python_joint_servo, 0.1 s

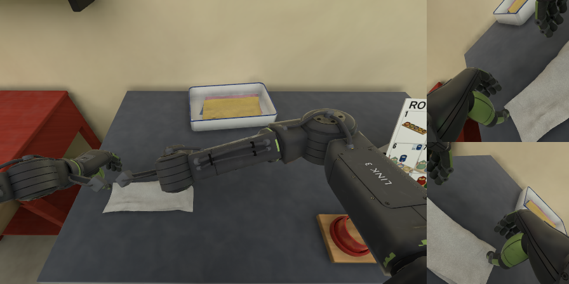R joints 77 3 -99 106 33 -88 96, 404 113 64, 7 1 -100, 97 21 7, 43, tips 15 19 124, 21 77 125, 4 78 125, -13 76 122, -28 77 109. L joints 79 84 -105 132 33 -46 63, 391 300 59, 6 0 -100, -99 16 -6, 41, tips 15 -19 124, 21 -75 125, 4 -75 125, -13 -75 121, -27 -77 109. Torso joints 405. Base. Head 0 50. Camera 99 3 569, 64 0 -77, 0 -100 0
right.servo_j([1.338, 0.048, -1.734, 1.851, 0.582, -1.528, 1.674])
right.gripper.move(0.043)
right.move_thumb(0.015, 0.019, 0.124)
right.move_index(0.021, 0.077, 0.125)
right.move_middle(0.004, 0.078, 0.125)
right.move_ring(-0.013, 0.076, 0.122)
right.move_little(-0.028, 0.077, 0.109)
left.servo_j([1.371, 1.466, -1.833, 2.304, 0.574, -0.806, 1.093])
left.gripper.move(0.041)
left.move_thumb(0.015, -0.019, 0.124)
left.move_index(0.021, -0.075, 0.125)
left.move_middle(0.004, -0.075, 0.125)
left.move_ring(-0.013, -0.075, 0.121)
left.move_little(-0.027, -0.077, 0.109)
torso.move(0.405)
base.move(0.000, 0.000, 0.000)
head.move(0.000, 0.873)

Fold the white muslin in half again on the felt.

right.servo_j([1.326, 0.047, -1.771, 1.855, 0.488, -1.525, 1.710])
right.gripper.move(0.039)
right.move_thumb(0.015, 0.023, 0.124)
right.move_index(0.021, 0.074, 0.125)
right.move_middle(0.004, 0.075, 0.125)
right.move_ring(-0.013, 0.075, 0.122)
left.servo_j([1.327, 1.457, -1.839, 2.290, 0.417, -0.757, 1.201])
left.gripper.move(0.040)
left.move_thumb(0.015, -0.021, 0.124)
left.move_index(0.021, -0.074, 0.125)
left.move_middle(0.004, -0.074, 0.125)
